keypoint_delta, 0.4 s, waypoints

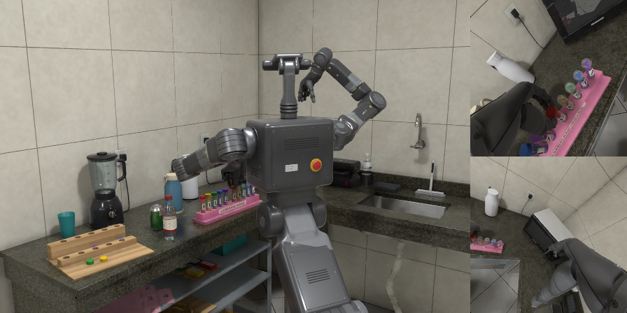R 338 142 2079, 0 100 0, -40 0 92, 96, tips 15 -12 123, 21 106 124, 4 106 125, -13 107 122, -28 104 102. L -17 555 2053, 0 100 0, 41 0 -91, 20, tips 15 -29 124, 24 -63 126, 6 -63 125, -10 -42 58, -22 -41 53. Base. Camera 681, 0 19 98, 100 1 0

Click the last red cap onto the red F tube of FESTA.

R500500500500501501500500501 L500503500502499495498499503t500503500i500497500m500498500r500500500l500500500 B500500500
